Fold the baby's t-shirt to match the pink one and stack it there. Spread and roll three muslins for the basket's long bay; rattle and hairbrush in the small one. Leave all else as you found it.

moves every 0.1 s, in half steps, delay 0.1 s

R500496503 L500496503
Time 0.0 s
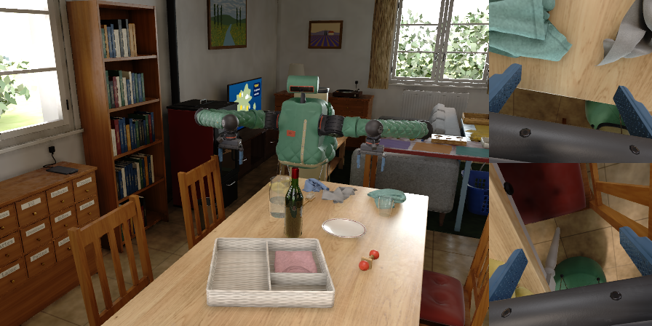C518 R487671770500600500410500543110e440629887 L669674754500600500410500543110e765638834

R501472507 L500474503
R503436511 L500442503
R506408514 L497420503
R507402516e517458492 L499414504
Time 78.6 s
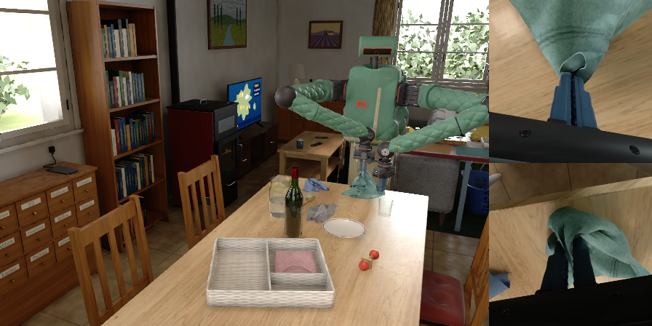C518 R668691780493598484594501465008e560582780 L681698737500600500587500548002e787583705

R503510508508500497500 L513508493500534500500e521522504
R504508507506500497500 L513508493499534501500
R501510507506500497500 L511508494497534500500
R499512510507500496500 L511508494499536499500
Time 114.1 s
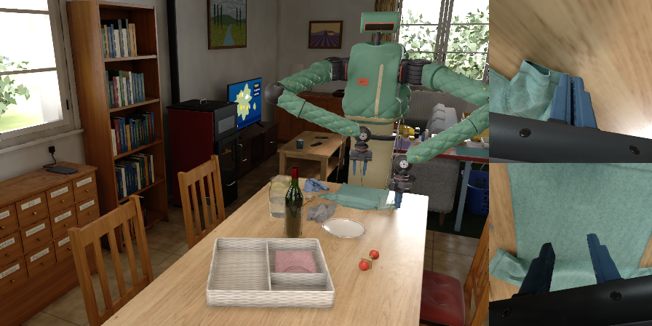C518 R660685761500600500599500483040e549581792 L691707705493599484529487405002e798579711

R599520514499522499500
R596520514500522500500
R596522514500524500500
R592520513499522499500e575550468
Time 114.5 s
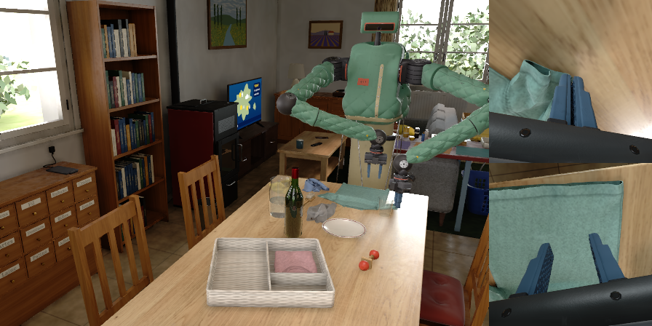C518 R681690763500600500594500467044e564593783 L691707705493598484529487405002e798579711

R557510509499514499500
hold
hold
hold
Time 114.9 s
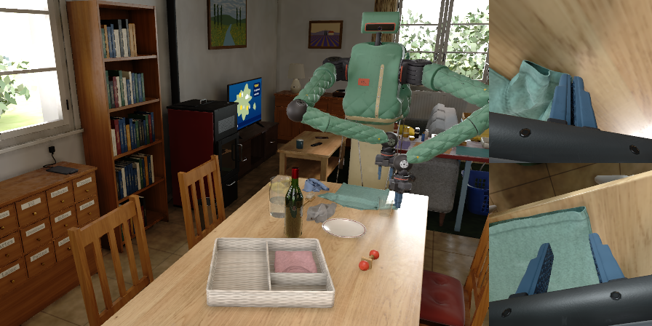C518 R694693764500600500590500457044e575600779 L691707705492598484529487405002e797579711

R500498503
hold
hold
R501498501
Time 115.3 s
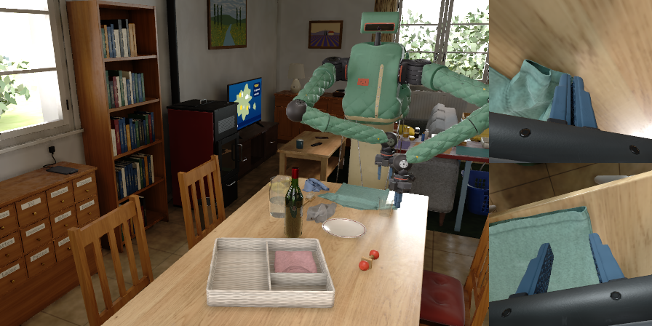C518 R693693764500600500590500457044e575600779 L691707705493598484529487405002e798579711

hold
R500498503
hold
hold
R477508508500500500515
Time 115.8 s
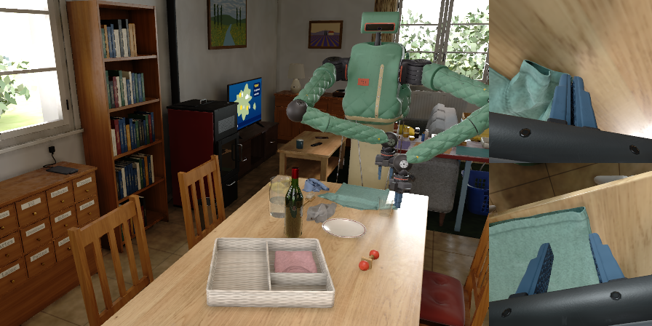C518 R694693764500600500590500457044e575600779 L691707705493598484529487405002e797579711

R453520513500500500529
R442524516
R443522514500500500525
R442524516
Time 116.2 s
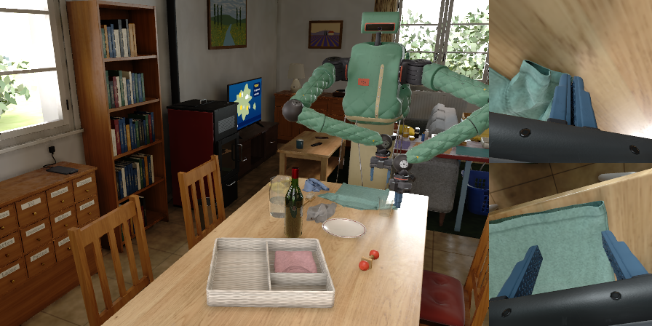C518 R686697766500600500590500457073e569600783 L691707705493598484529487405002e797579711

R443526514500500500513
R445524513
R449522514
R467520510
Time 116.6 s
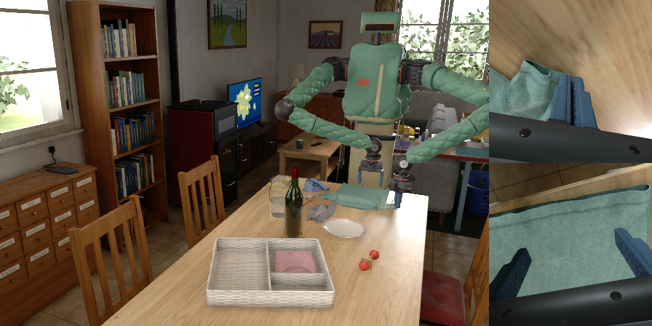C518 R674702769500600500590500457100e559601790 L691707705493598484529487405002e798579711

R487518504
R499516501
R501516501
R500516503
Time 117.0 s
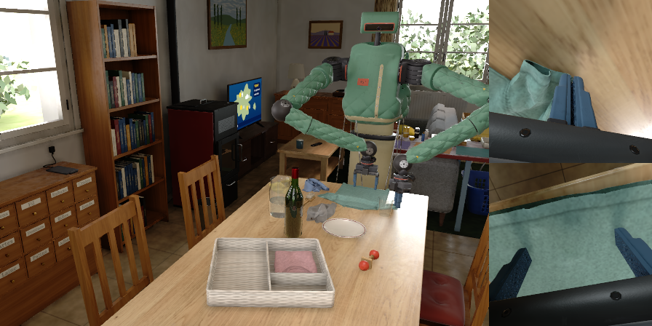C518 R670707770500600500590500457100e557602793 L691707705493598484529487405002e798579711

R500514503
R499508504
hold
R501500507
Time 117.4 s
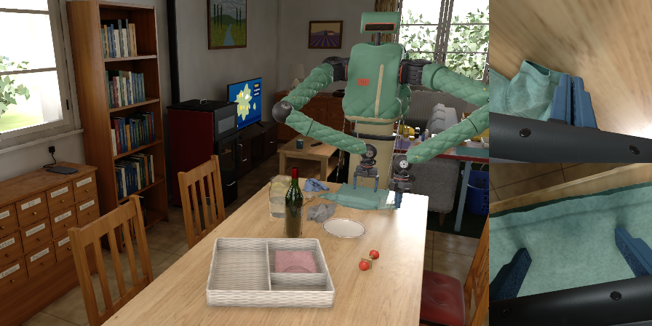C518 R670710770500600500590500457100e557604793 L691707705493599484529487405002e798579711

R504500510
R506498514
R506500514
R506500514
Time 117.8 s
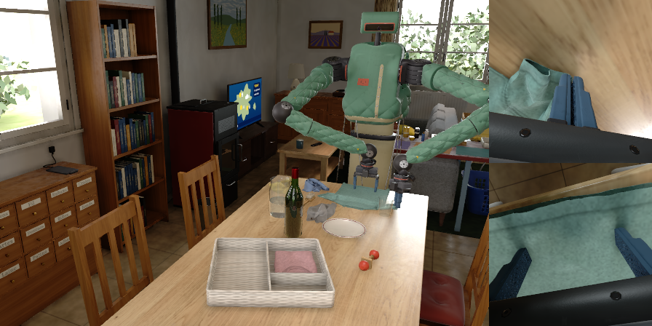C518 R670710771500600500590500457100e558605793 L691707705493598484529487405002e798579711

R503498514
R503500514
R504500513
hold
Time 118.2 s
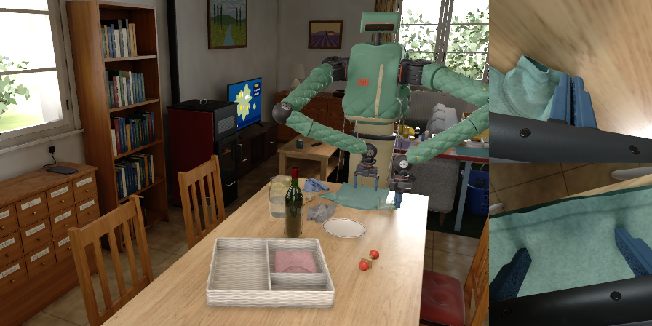C518 R671710773500600500590500457100e558605794 L691707705493599484529487405002e798579711

hold
hold
hold
R499476504
R504456501500500500490
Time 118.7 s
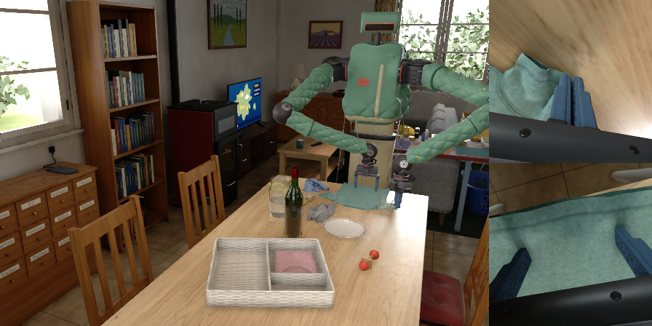C518 R672710774500600500590500457100e558606794 L691707705493599484529487405002e798579711

R528462492500500500483
R554486483500500500469e547500462
R568496477
R568498477500500500483
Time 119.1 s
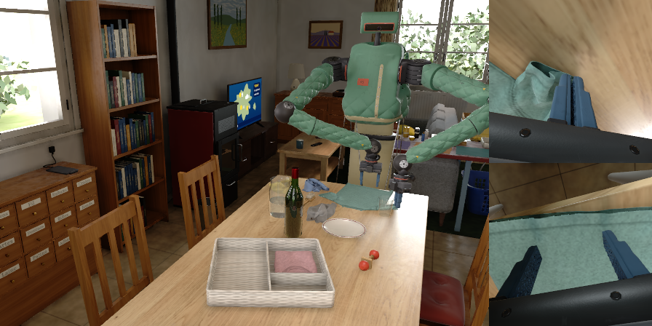C518 R676704773500600500590500457073e562604789 L691707705493598484529487405002e798579711

R566498479
R568496480499500499483
R565496477
R561498479
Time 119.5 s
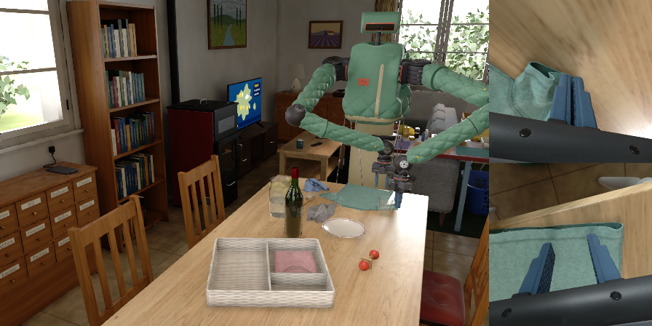C518 R693704767500600500590500457031e575607782 L691707705492598484529487405002e797579711

R540506489
R514514497
R500516503
R497516503
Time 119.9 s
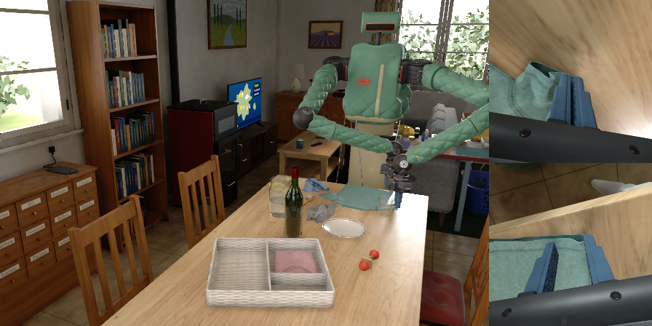C518 R702706764500600500590500457032e584610778 L691707705492598484529487405002e797579711

R497516503
R500514503
R500508503
hold
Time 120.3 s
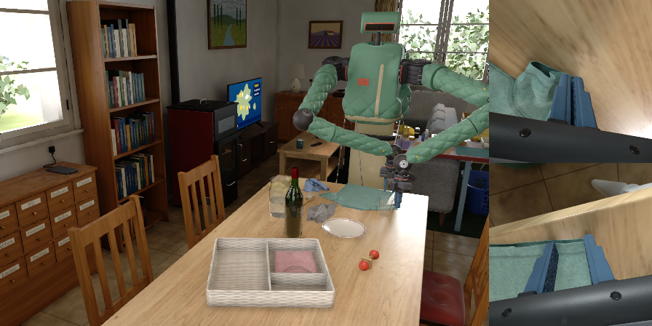C518 R701710764500600500590500457032e584612779 L691707705493598484529487405002e797579711

hold
R499498504500500500496
R496498504500500500490
R496500504
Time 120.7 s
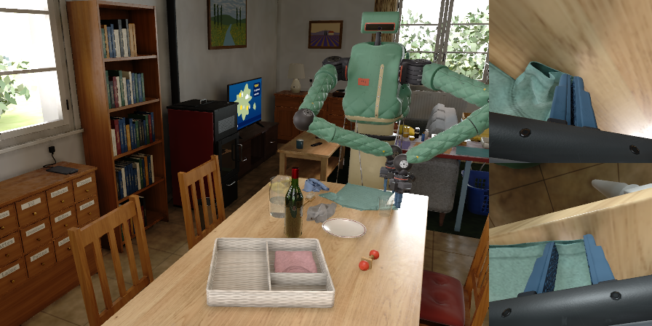C518 R701710764500600500590500457030e584612779 L691707705493598484529487405002e797579711

R496498504500500500497
R494498506
R494500506500500500495
R496498504
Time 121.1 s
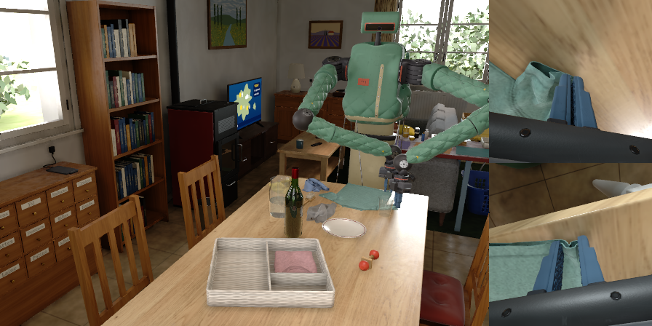C518 R700710764500600500590500457014e583612779 L691707705493598484529487405002e797579711

R496498504500500500496
R496500504
R494500503500500500497
R493498504
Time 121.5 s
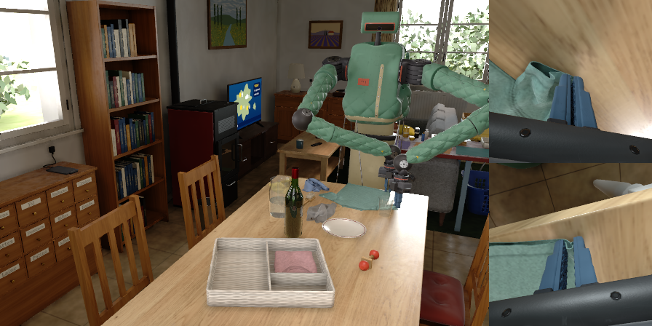C518 R699710765500600500590500457005e583612780 L691707705493598484529487405002e797579711

hold
R494500506
hold
R496498504
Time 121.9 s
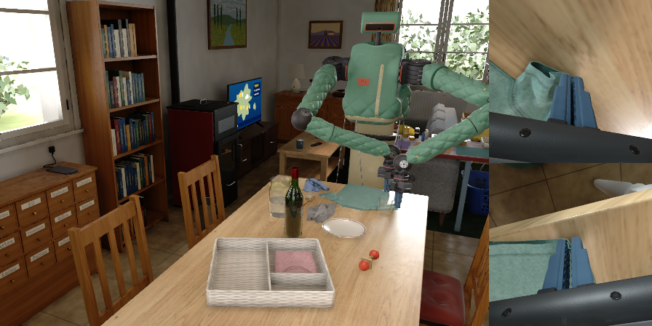C518 R698710765500600500590500457005e582612780 L691707705493598484529487405002e797579711

hold
hold
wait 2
R503498500500500500504
R504498499500500500511
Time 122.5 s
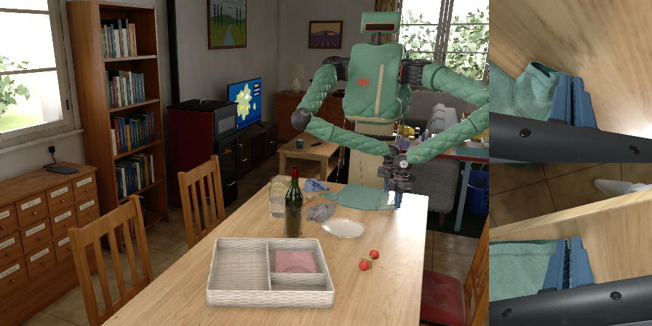C518 R698710765500600500590500457005e581611780 L691707705493598484529487405002e797579711

R507498499
R507498499499500499508
R507498499
R507498499500500500508
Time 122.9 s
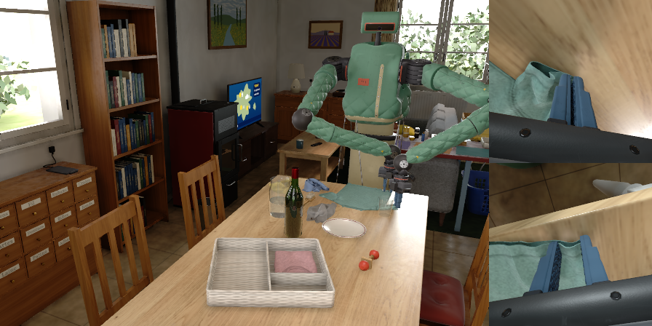C518 R700710764500600500590500457024e583612780 L691707705493598484529487405002e797579711

R508498500
R507498501
R504498501
R501496501
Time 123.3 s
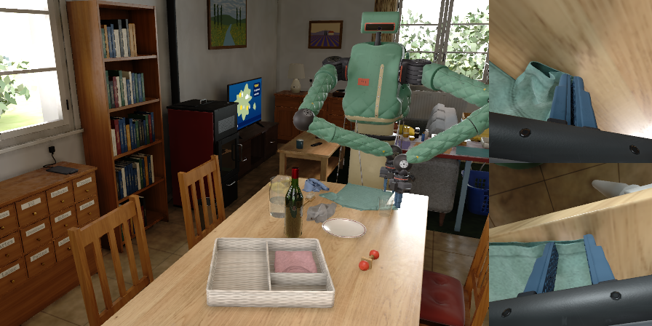C518 R701710764500600500590500457032e584612779 L691707705493598484529487405002e797579711

R500484503
R499472501
R499464501
R501466499
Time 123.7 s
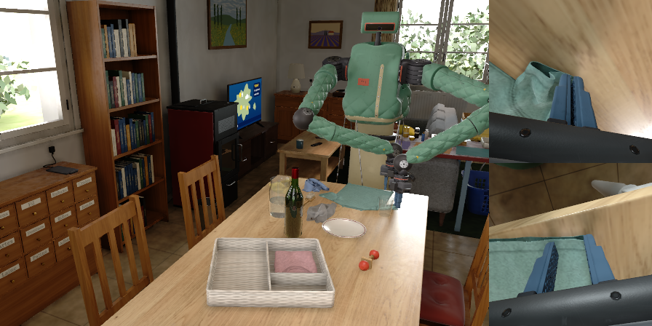C518 R701706764500600500590500457032e584611779 L691707705493598484529487405002e797579711

R513478484500510500500
R524490470500518500500
R518498476
hold
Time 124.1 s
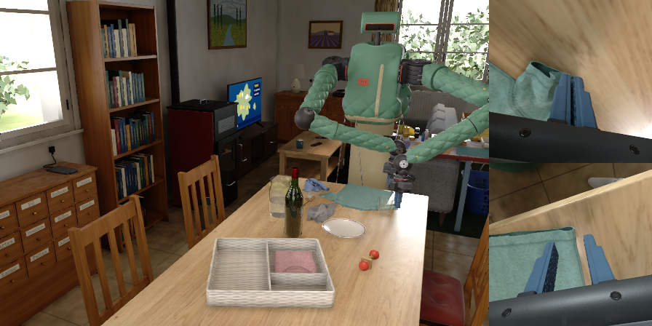C518 R704703760500600500587500451032e586610777 L691707705493598484529487405002e797579711

hold
hold
hold
hold
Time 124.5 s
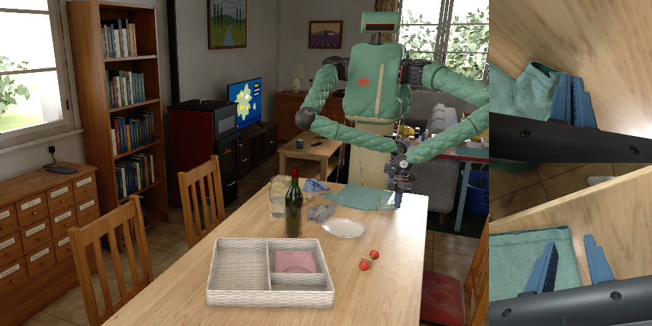C518 R705703759500600500587500450032e586610777 L691707705493598484529487405002e797579711

R499496501500502500500
hold
hold
hold
R496512496
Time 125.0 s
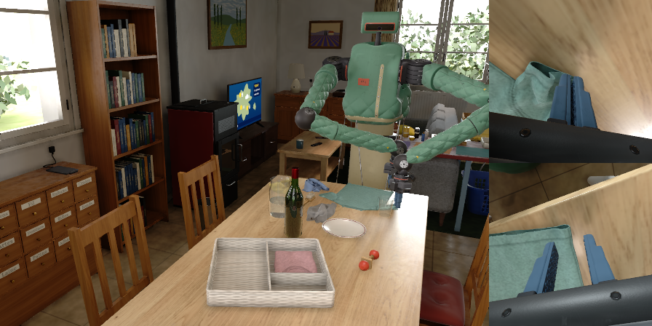C518 R705703759500600501586500449032e586610777 L691707705493598484529487405002e797579711

R493526490
R496526493
R499518499
R500514503
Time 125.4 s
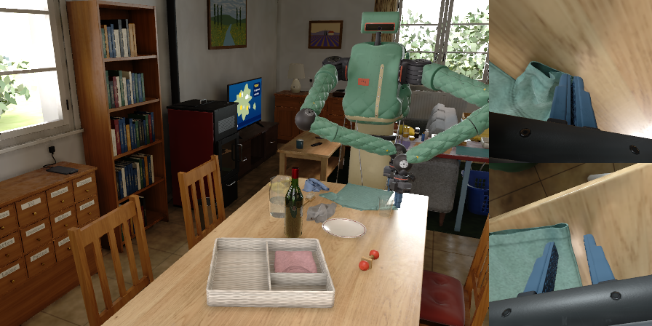C518 R704707757500600501586500449032e587612778 L691707705493598484529487405002e797579711

R499512504
R499506504
R500500503497500500496
R497498503
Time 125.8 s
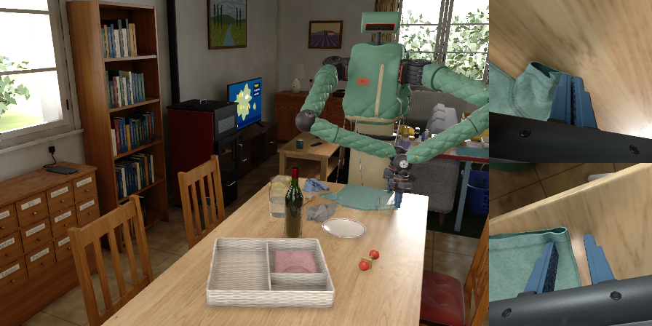C518 R704710757500600501586500449032e587613778 L691707705493598484529487405002e797579711

R496498504500500500493
R496498504
R496498504500500500496
R494498506
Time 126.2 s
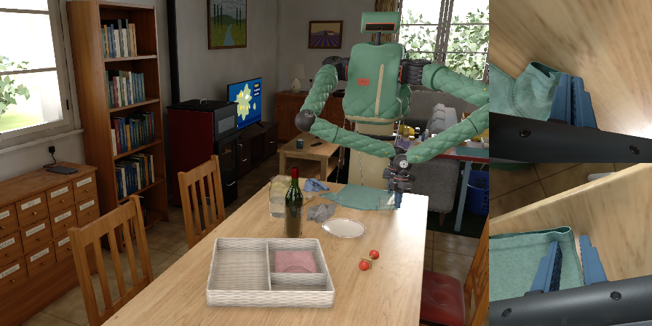C518 R703710757500600500586500449022e587613779 L691707705493598484529487405002e797579711

R494498506500500500496
R496498504
R496498504500500500495e500494497
R496498504
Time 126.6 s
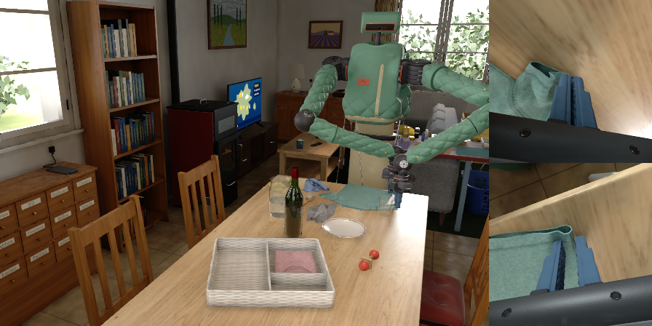C518 R702710758500600500586500449014e586613779 L691707705493598484529487405002e797579711

R496498504500500500497
R494498506
R494498506500500500495
R496498504
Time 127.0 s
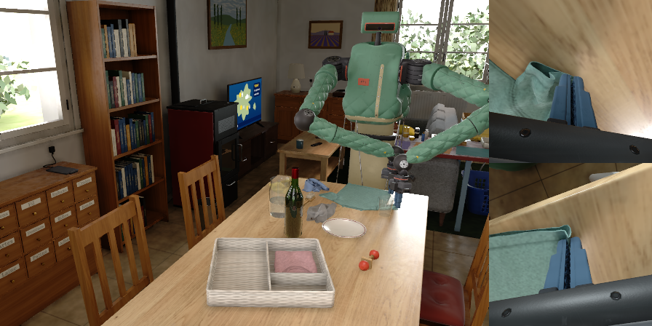C518 R701710758500600500586500449003e585612779 L691707705493598484529487405002e797579711

R496498504
hold
hold
hold
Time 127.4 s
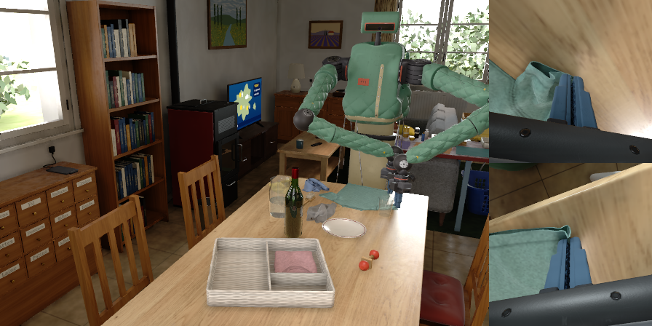C518 R701710759500600500586500449002e584612779 L691707705493598484529487405002e797579711

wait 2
R497492503 L493482501501486501500
R494486503 L489468500503474503500
R493484504 L489462503503470503500
R494484506 L489464508506468503500
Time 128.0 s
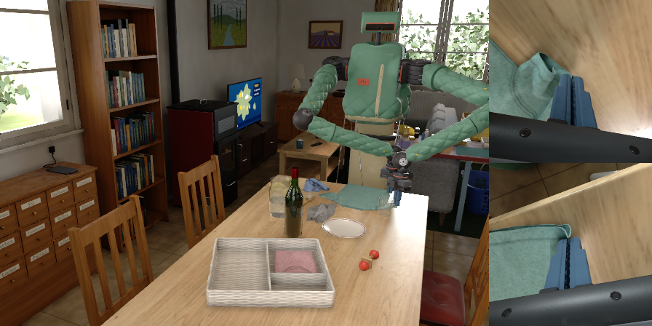C518 R700709759500600500586500449002e584611779 L689703704493599485540489409002e798579711

R494484506 L486464511506468503500
R493484504 L484466513503468503500
R493484504 L480468514503468503500
R493484507 L479470516504468501500
